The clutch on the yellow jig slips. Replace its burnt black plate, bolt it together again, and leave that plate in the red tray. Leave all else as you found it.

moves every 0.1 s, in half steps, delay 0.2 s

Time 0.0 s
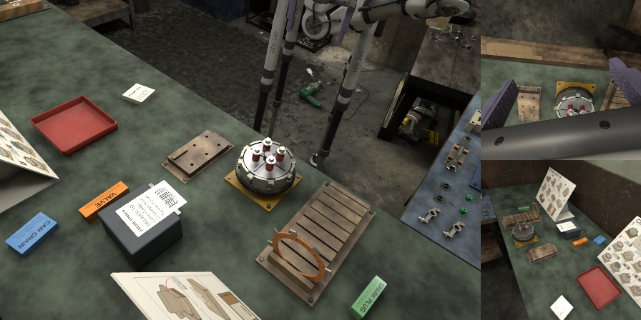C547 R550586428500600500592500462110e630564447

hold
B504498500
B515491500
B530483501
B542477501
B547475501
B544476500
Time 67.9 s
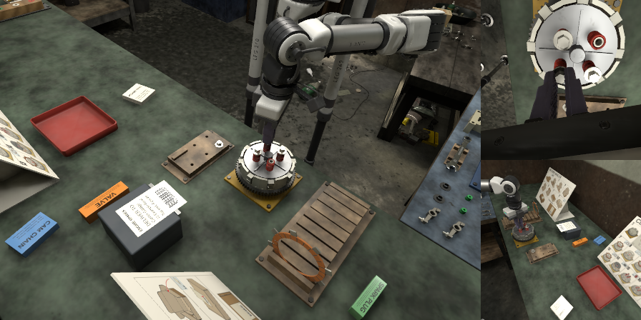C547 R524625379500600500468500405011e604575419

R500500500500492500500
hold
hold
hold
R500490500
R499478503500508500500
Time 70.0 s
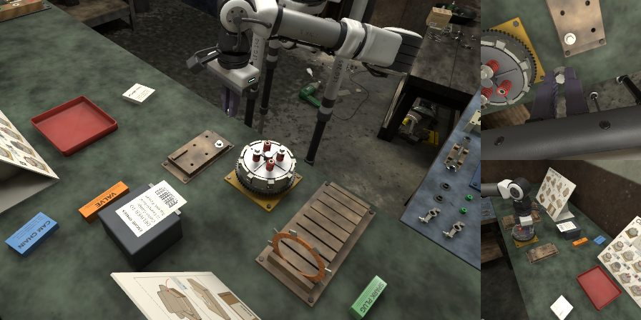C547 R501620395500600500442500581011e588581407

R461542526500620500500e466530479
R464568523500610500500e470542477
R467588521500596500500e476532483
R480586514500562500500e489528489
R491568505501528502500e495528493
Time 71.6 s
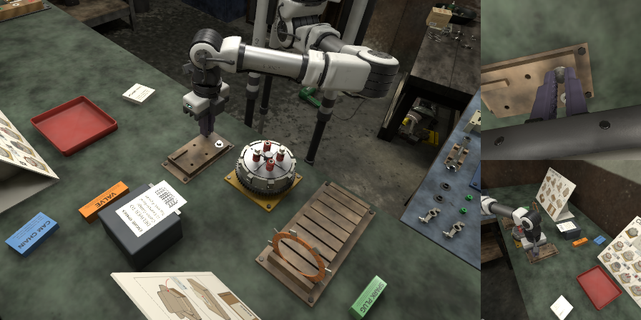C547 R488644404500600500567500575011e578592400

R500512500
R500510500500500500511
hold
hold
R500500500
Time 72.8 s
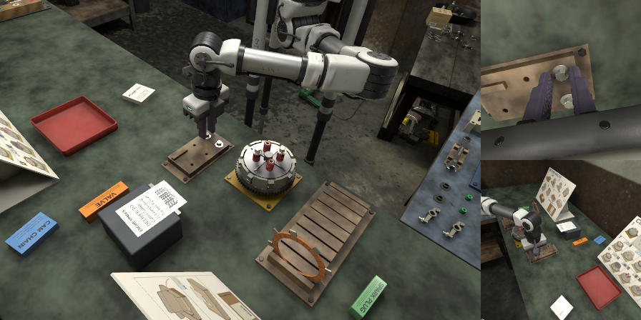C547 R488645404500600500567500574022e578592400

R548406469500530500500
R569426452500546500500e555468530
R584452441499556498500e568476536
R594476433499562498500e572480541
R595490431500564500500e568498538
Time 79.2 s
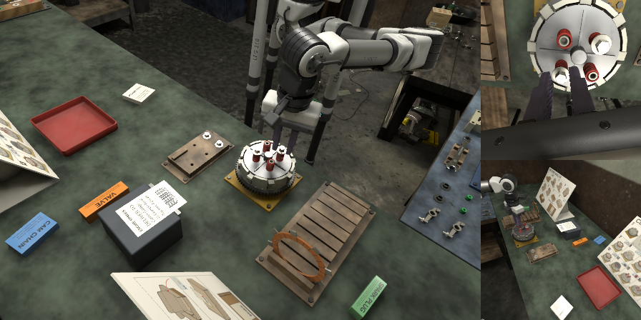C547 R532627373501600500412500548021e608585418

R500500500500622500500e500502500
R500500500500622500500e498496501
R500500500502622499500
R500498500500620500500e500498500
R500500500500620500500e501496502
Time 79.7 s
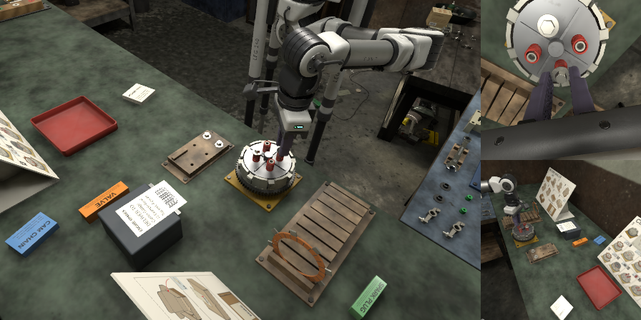C547 R532627373500600500502500600021e608585418

R500500500500622500500
R500502500500622500500e498496501
R500502500500622500500
R501500502499622498500e501496502
R500500500500614500479e498494501
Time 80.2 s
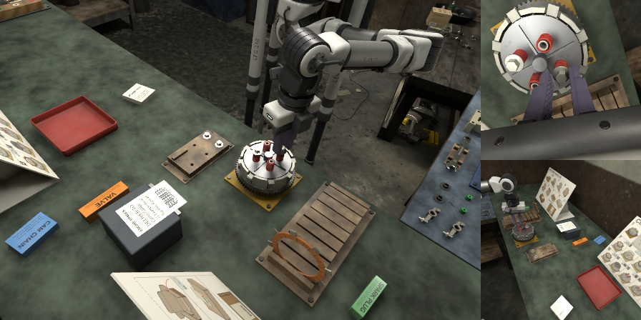C547 R532627373500600500589500545021e608585418

R499500498500574500500
R500498500500532500500
R500500500
hold
R500500500500500500500
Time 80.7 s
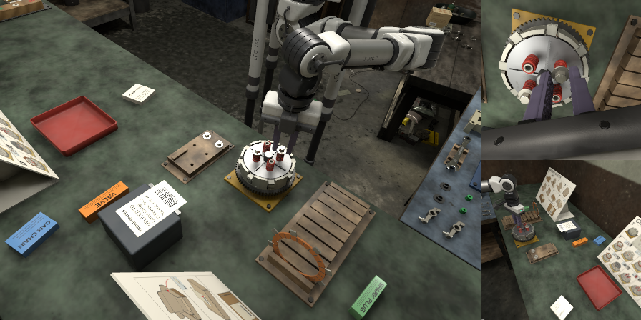C547 R532627373500600500595500470017e608585418

hold
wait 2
R500500500500452500500
R500500500500404500500
R500500500500380500500
R500500500500380500500e496456517
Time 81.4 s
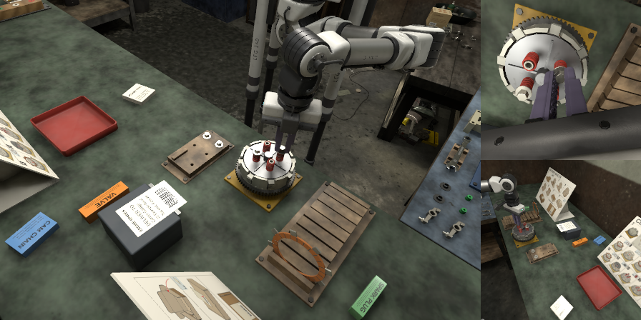C547 R532627373500600500600500491011e608584418

R500500500500378500500
R500500500500378500500e498486505
R500500500500378500500e500500500
R500500500500378500500e500510496
R500500500500378500500
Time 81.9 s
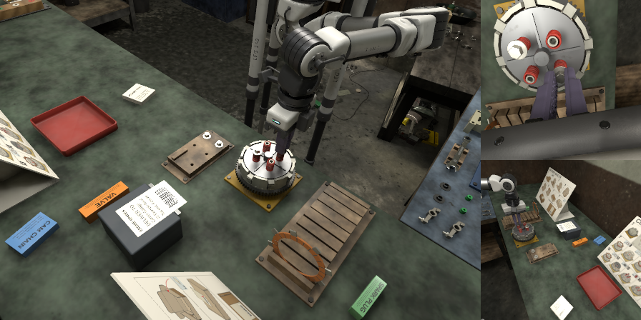C547 R532626373500600500555499584011e607575421

R500500500500380500500e499502498
R500500500500380500500e500498500
R500500500500378500500e500510496
R500500500500378500500e501498502
R500500500500378500500e500500500
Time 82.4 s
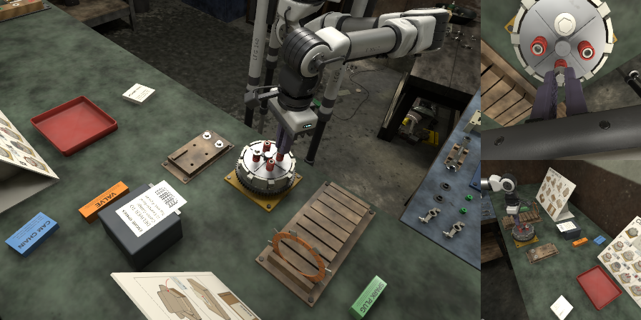C547 R532626373500600501452500588011e607576421

R500500500500378500500e498496501
R500500500500378500500e499504498
R500500500500378500500e500500500
R500500500500378500500e498494501
R500500500500378500500e500500500
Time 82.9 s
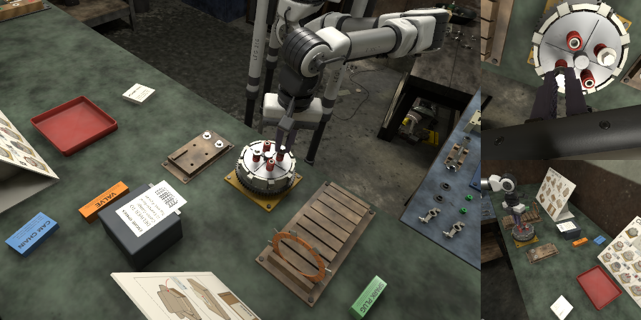C547 R532626373500600501400500498011e607576421

R500500500500378500500e500500500
R499500498500378500500e499504498
R500500500500380500500
R500500500500380500500e497478510
R500500500500386500510e498496501
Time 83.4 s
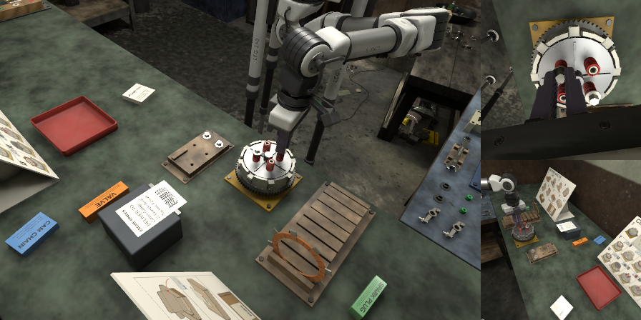C547 R532626373500600500456501410011e607575421

R500500500500424500500
R500500500500466500500
hold
hold
hold
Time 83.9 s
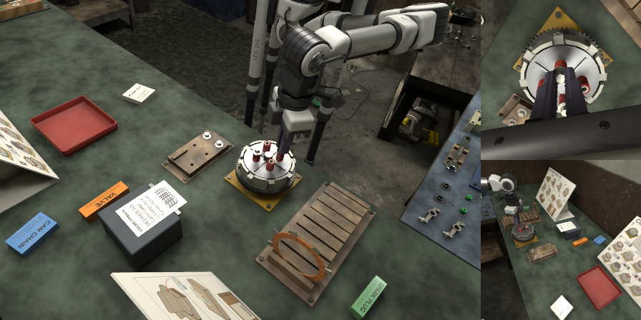C547 R532626373500600500521500402011e607573422

hold
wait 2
R500500500500548500500e503522490
R500500500500596500500
R499502498500620500500
R499500498500622500500
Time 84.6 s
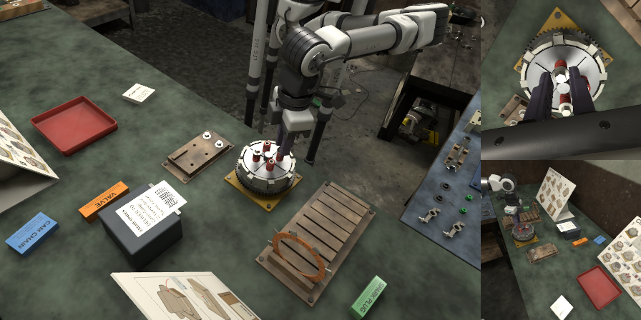C547 R532626373500600500510500400021e607575422

R500500500500622500500
R500500500500622500500
R500502500499622498500e501508497
R500500500500622500500
R501500502500622500500e501494504
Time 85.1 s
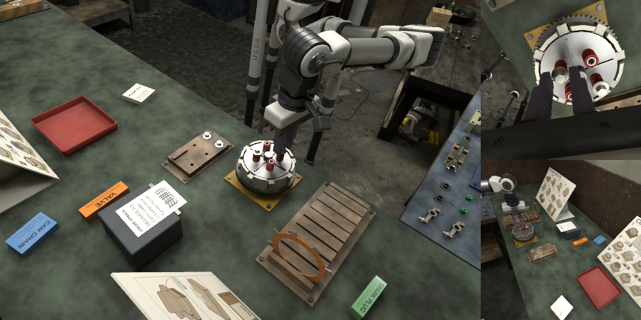C547 R532626373500600501417500445021e608584418

R500500500500622500500e501498502
R500500500500620500500e502504499
R500500500500620500500e500498500
R500500500500622500500
R500500500500622500500e501498502
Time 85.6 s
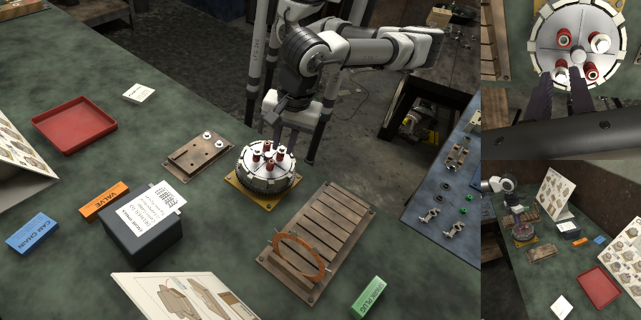C547 R532626373501600500412500548021e607585418

R499500498500622500500e501496502
R502500499500622500500
R500500500500622500500e501496502
R500502500500622500500
R500498500500622500500e501496502
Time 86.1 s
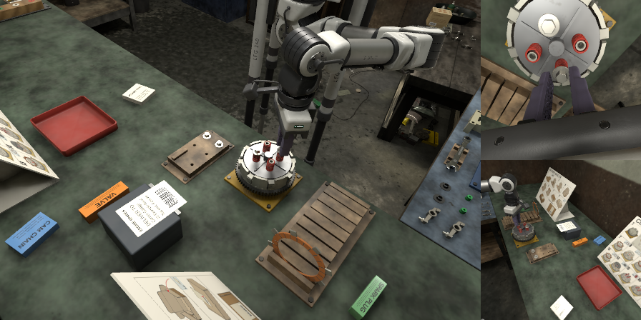C547 R532626373500600500502500600021e608585418

R498500501500622500500e498496501
R500500500499620498500
R500500500500620500500e500500500
R500500500502622499500e500498500
R502500499500614500479
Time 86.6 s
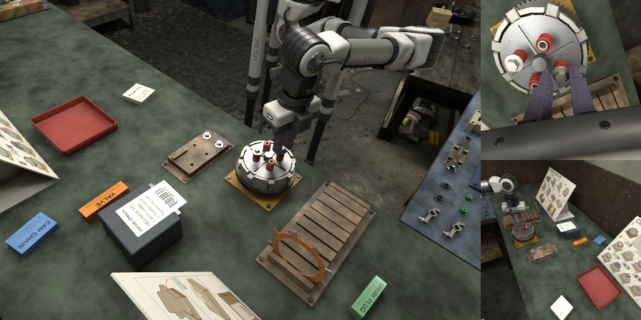C547 R532626373500600500589500545021e608585418

R500500500500576500500e499504498
R500500500500532500500
R501500502499508498500
R500500500
R500500500500500500500
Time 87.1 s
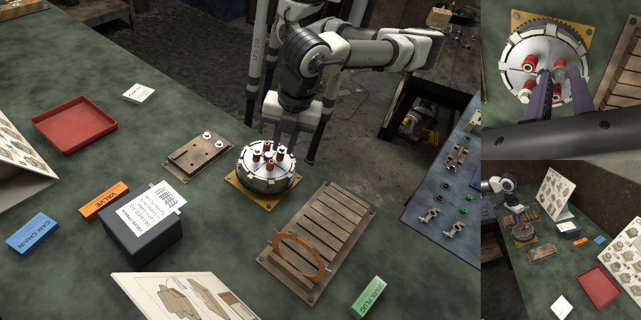C547 R532626373500600500595500470021e608585418

hold
hold
hold
R500500500500452500500e498478507
R500500500500404500500
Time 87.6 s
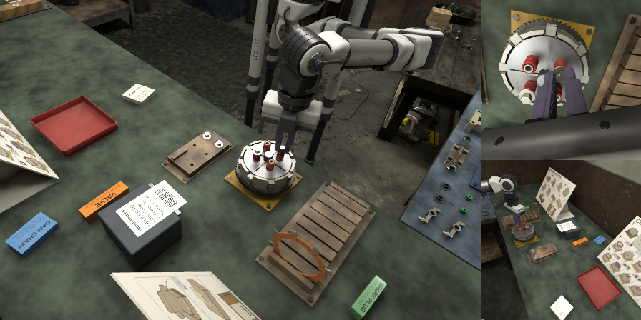C547 R532626373500600500595500469011e608585418

R500500500500380500500
R500500500500378500500
R500500500500378500500
R500500500500378500500e500490504
R500500500500378500500
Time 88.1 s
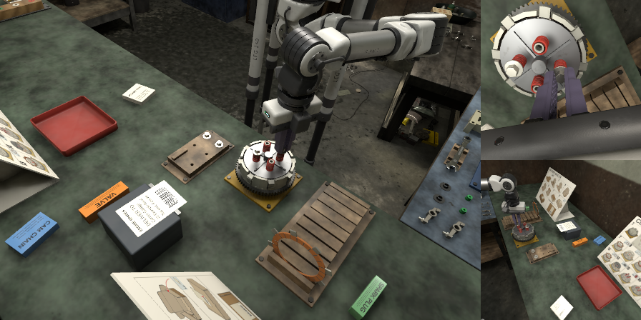C547 R532626373501600500585499553011e607578420

R500500500500378500500e502504499
R500500500498378501500
R500500500500380500500e501508497
R500500500500378500500e499502498
R499500498500378500500e500512494
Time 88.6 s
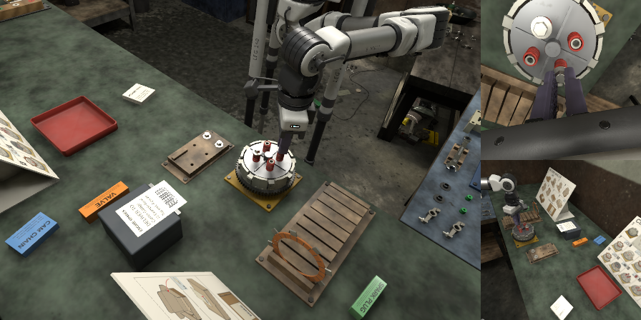C547 R532626373500600500493500600011e607575421

R500500500498378501500e500500500
R500500500498378501500e500500500
R500500500500378500500e499494503
R499500498500378500500e499502498
R500500500500378500500e500500500
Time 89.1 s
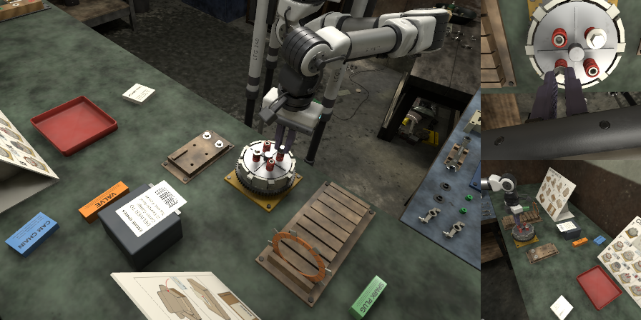C547 R532626373500600500408500540011e607576421

R500500500500378500500e499494503
R500500500500380500500e500500500
R500500500500380500500e500500500
R500500500500378500500e499504498
R500500500500378500500
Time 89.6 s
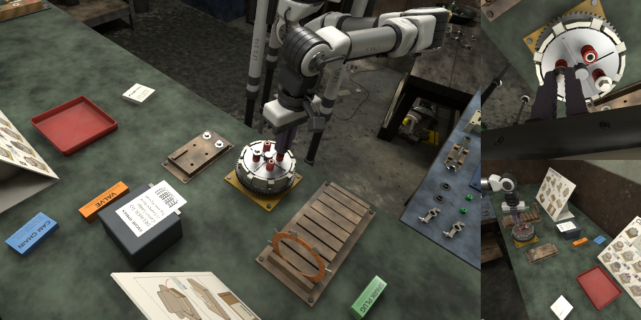C547 R532626373500600500422500438011e607575421

R498500501500378500500e495474508
R500500500500386500510e499490503
R500500500500424500500e500510496
R500500500500468500500
R500500500500492500500
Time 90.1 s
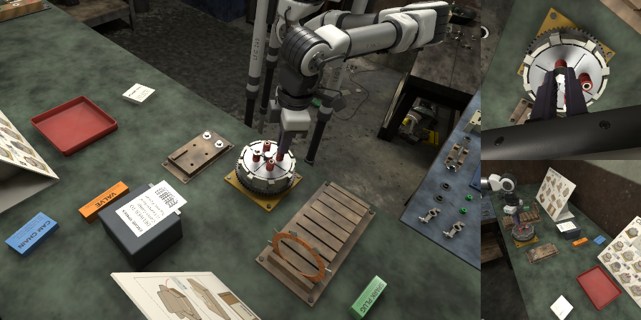C547 R532626373500600500514500401011e607573422

hold
hold
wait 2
R500500500500548500500
R500500500500596500500
R500502500500620500500
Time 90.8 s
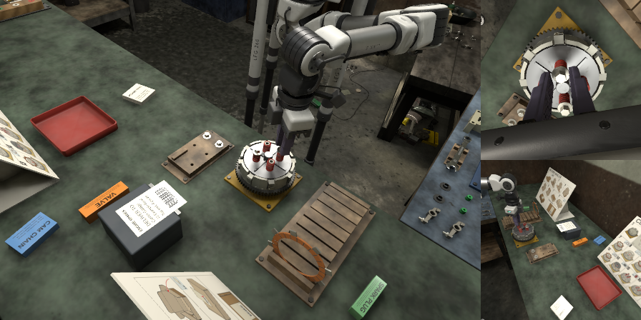C547 R532626373500600500521500402021e607574422

R500500500500622500500
R500500500500622500500
R500500500500622500500
R500502500500622500500e501508497
R500500500500622500500
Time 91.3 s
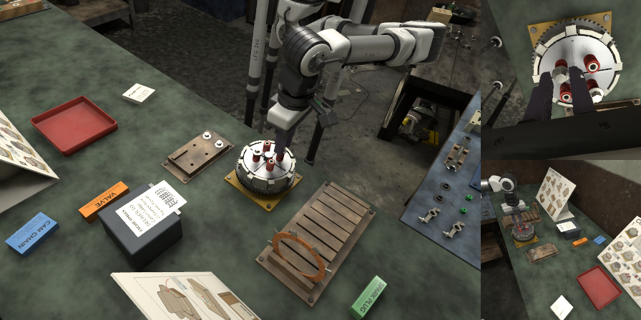C547 R532626373500600500431500428021e608582419

R500498500499622498500e501494502
R499500498500622500500e500500500
R500500500500620500500
R500500500500620500500e501498502
R500500500500622500500
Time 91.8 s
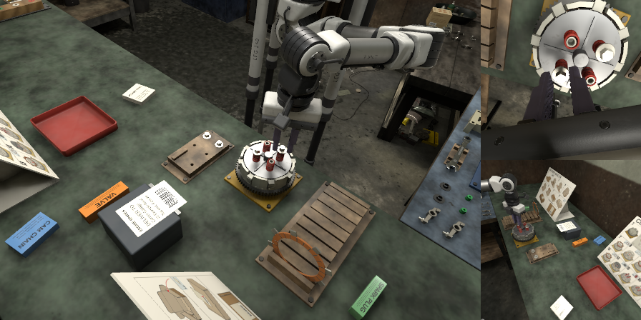C547 R532626373501600500404501528021e607584418

R500500500500622500500e501494502
R500502500500622500500e501496502
R502500499500622500500
R500500500500622500500e500500500
R500500500500622500500
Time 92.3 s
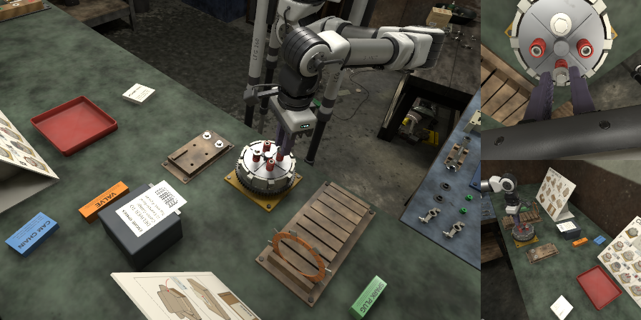C547 R532626373501600500480500598021e608584418

R500500500500622500500e501496502
R500500500500622500500e499492503
R500500500499620498500
R498500501500620500500e498494501
R500500500502622499500
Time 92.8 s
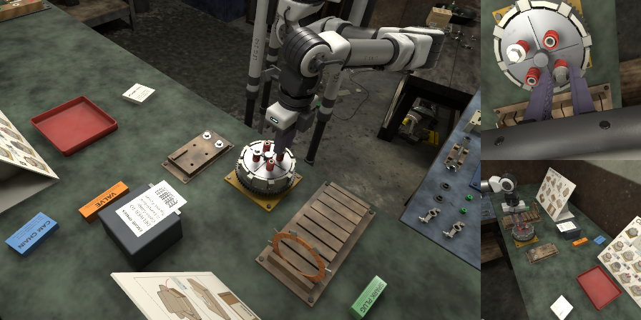C547 R532626373500600500578500563021e608584418

R502498499500614500479e500500500
R500500500500576500500
R500502500500532500500
R500500500500508500500
R500500500
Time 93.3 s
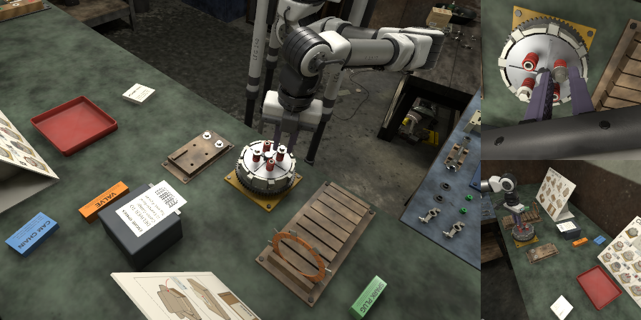C547 R532626373500600500596500472013e608585418

hold
hold
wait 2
R500500500500452500500
R500500500500404500500e499464513
R500500500500380500500
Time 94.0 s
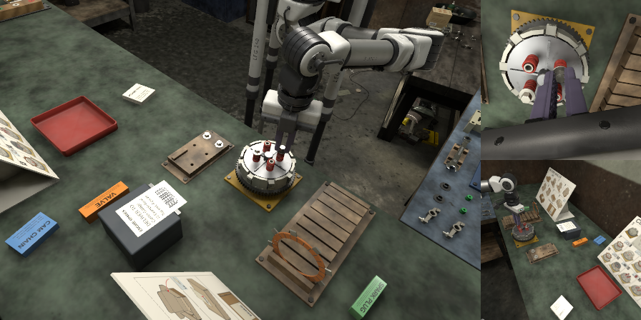C547 R532626373500600500595500469011e608585417

R500500500500378500500
R498500501500378500500
R498500501500378500500e500490504
R498500501500378500500
R500500500500378500500e501506497
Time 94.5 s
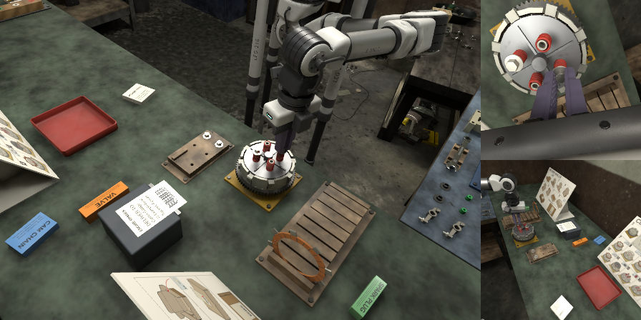C547 R532626373501600501579499562011e607576421

R500502500498378501500
R500502500498380501500e503510497
R497500499500380500500e500500500
R499500498500378500500e499504498
R499500498500378500500e501498502
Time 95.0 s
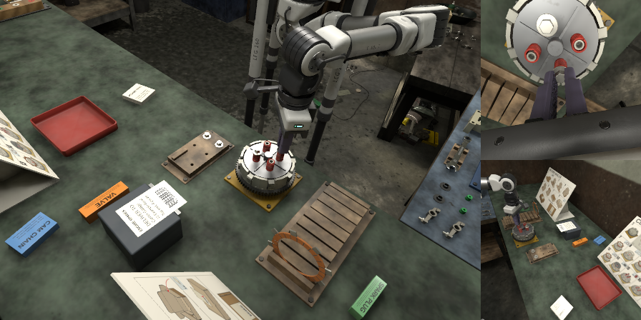C547 R532626373500600500482500598011e607575421

R500500500498378501500e502504499
R500500500500378500500e500500500
R500500500500378500500e499494503
R500500500500378500500e500498500
R500500500500378500500e500498500
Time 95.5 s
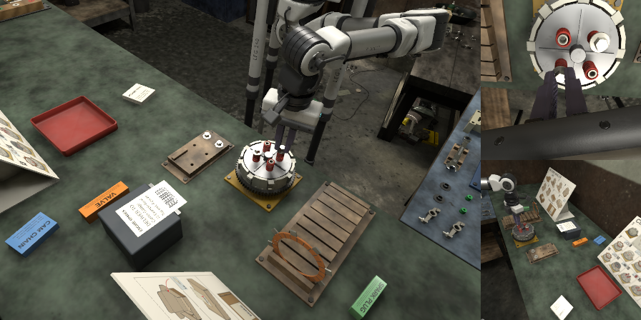C547 R532626373500600500405500530011e607576421

R500500500500378500500e499504498
R500500500500378500500e497500499
R500500500500378500500e499506496
R500500500500378500500
R500500500500378500500e495472510
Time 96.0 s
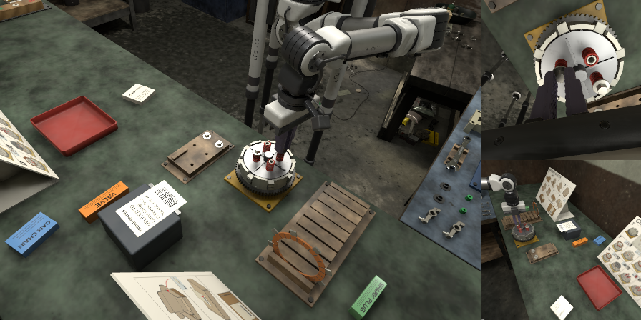C547 R532626373500600500429500429011e607575421

R500500500500386500510e497490503
R500500500500424500500e500510496
R500500500500468500500
hold
R500502500500500500500
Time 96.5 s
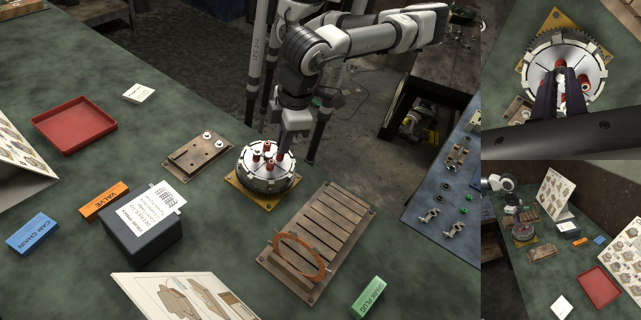C547 R532626373500600500518500402011e607574422

hold
hold
hold
hold
R500500500500548500500
R500500500500596500500
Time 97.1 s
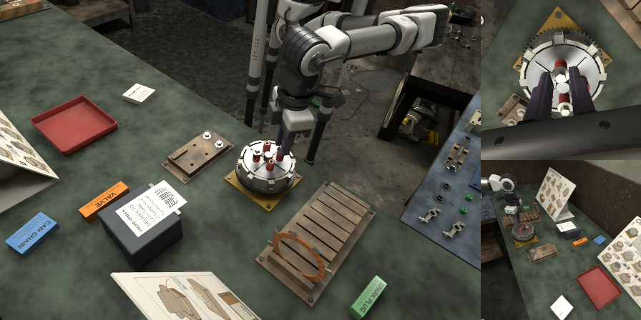C547 R532626373500600500521500402021e607574422

R500500500500620500500
R500498500500622500500
R502500499500622500500
R502500499500620500500
R500502500499620498500e499508496
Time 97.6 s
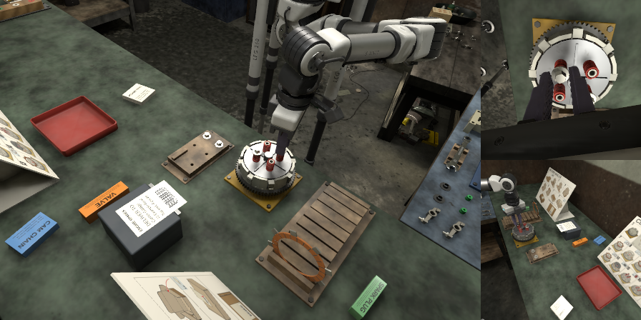C547 R532626373500600500448500415021e608581419

R498500501499622498500
R500500500500622500500e501496502
R500500500501622502500e501496502
R502500499500622500500
R498500501500622500500e500500500
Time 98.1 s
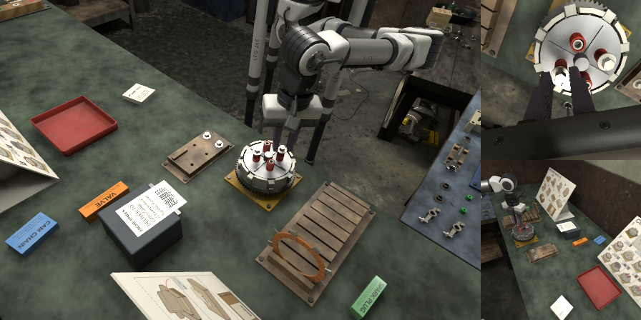C547 R532626373500600500400500506021e607584418

R500500500500622500500
R500498500500622500500e501494502
R500500500500622500500e501496502
R500500500499620498500e501496502
R500500500500620500500e501496502
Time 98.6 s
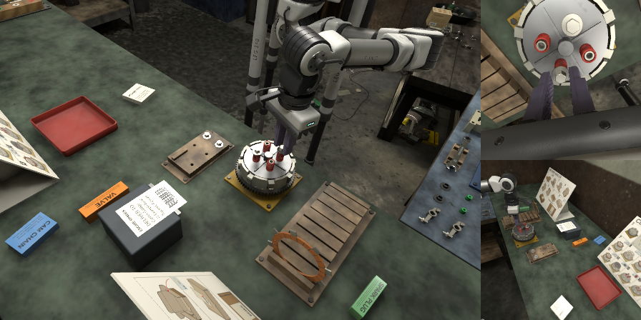C547 R532626373500600500460500592021e608585418

R500500500500622500500
R500500500500622500500e501498502
R500502500500622500500e501498502
R500500500500622500500
R500500500500622500500e500498500
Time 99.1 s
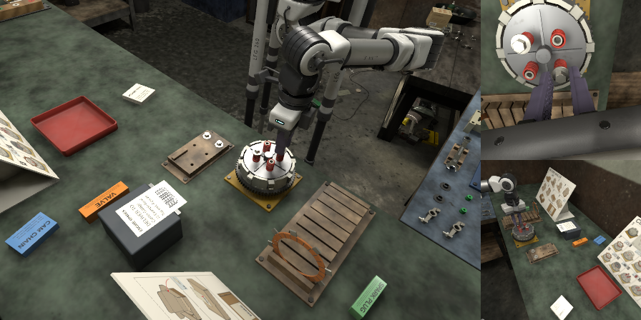C547 R532626373500600500562500578021e608585418

R500500500499622498500
R500498500499614498479e497498499
R500500500500576500500
R502500499500532500500
R500500500
